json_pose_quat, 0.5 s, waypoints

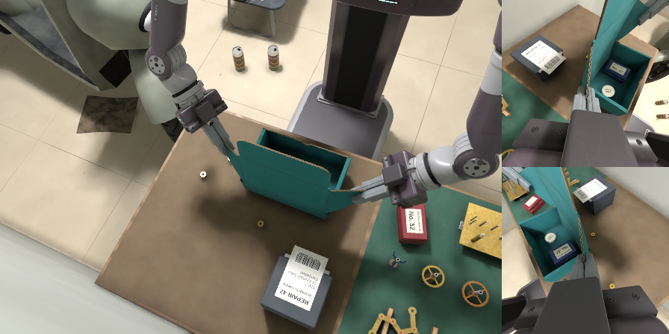R 565 -145 163, 33 64 -69, 89 -45 1, 6. L 562 156 159, 36 -66 -66, -89 -46 -1, 6. Base. Camera 879 135 926, -35 -25 -91, -41 91 -9
{"right": {"position": [0.565, -0.145, 0.163], "rotation": [0.202, -0.782, -0.484, -0.338], "gripper": 0.006}, "left": {"position": [0.562, 0.156, 0.159], "rotation": [0.210, 0.778, -0.473, 0.357], "gripper": 0.006}, "base": [0.000, 0.000, 0.000]}

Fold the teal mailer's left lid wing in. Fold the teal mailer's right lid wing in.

{"right": {"position": [0.544, -0.124, 0.156], "rotation": [0.127, -0.874, -0.299, -0.361], "gripper": 0.000}, "left": {"position": [0.538, 0.133, 0.154], "rotation": [0.134, 0.867, -0.293, 0.380], "gripper": 0.000}}
